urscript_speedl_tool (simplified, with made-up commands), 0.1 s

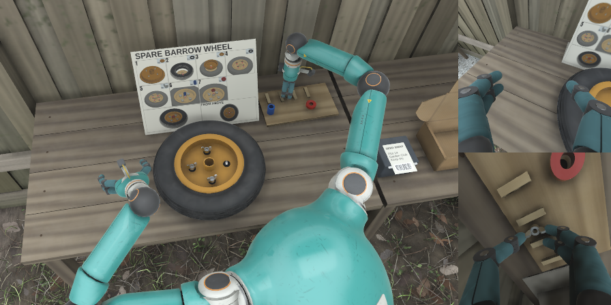R 235 1206 1070, 0 100 0, -19 0 -98, 28, tips 0 -22 145, 12 24 146, -12 21 145. L -291 1046 613, -43 58 69, 85 1 52, 105, tips 0 62 145, 12 -60 147, -12 -60 147. Base. Camera 1246, 1 84 55, 100 -1 0

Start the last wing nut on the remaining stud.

right: speedl(in_tool([0.020, 0.065, -0.048, 0.00, 0.00, 0.00]), a=5)
right: rq_move(236)
right: set_thumb([0.000, 0.000, 0.000])
right: set_index([0.000, 0.000, 0.000])
right: set_middle([0.000, 0.000, 0.000])
left: speedl(in_tool([0.000, 0.000, 0.000, 0.00, 0.00, 0.00]), a=5)
left: rq_move(44)
left: set_thumb([0.000, 0.000, 0.000])
left: set_index([0.000, 0.000, 0.000])
left: set_middle([0.000, 0.000, 0.000])
set_base([0.000, 0.000, 0.00])
